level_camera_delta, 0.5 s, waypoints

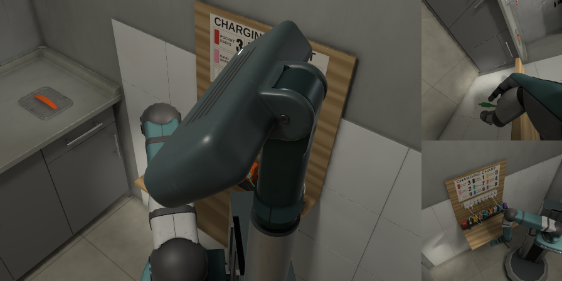R -129 1199 868, 33 92 20, -62 6 78, 15, tips 15 26 124, 15 68 125, 6 44 74. Base. Camera 1989, 0 67 74, 100 0 0

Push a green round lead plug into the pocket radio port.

R500501500500500500492t500506500i500493500m500500499 B500500500
